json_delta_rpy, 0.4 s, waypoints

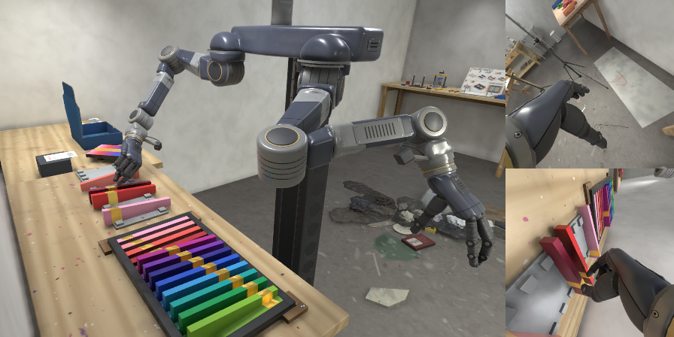R 463 -275 918, 71 0 -71, 0 100 0, 8, tips 15 31 124, 16 64 125, 6 43 74, -10 40 66, -22 39 60. L 90 570 1000, 4 -4 -100, -4 -100 4, 96, tips 15 12 123, 21 -106 124, 4 -106 125, -13 -107 122, -28 -104 102. Base. Camera 730 743 1371, -59 -71 -38, -78 62 3

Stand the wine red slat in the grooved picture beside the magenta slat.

{"right": {"position": {"x": 1.0, "y": -0.2, "z": -21.4}, "rotation": {"roll": -0.1, "pitch": -0.3, "yaw": 0.0}, "thumb": {"thumb_x": 0.2, "thumb_y": 0.6, "thumb_z": 0.0}, "index": {"index_x": -0.1, "index_y": -0.2, "index_z": -0.1}, "middle": {"middle_x": -0.1, "middle_y": 0.1, "middle_z": 0.0}, "ring": {"ring_x": 0.0, "ring_y": 0.4, "ring_z": -0.2}, "little": {"little_x": 0.2, "little_y": -0.1, "little_z": 0.0}}, "left": {"position": {"x": 0.1, "y": -0.2, "z": 0.1}}}
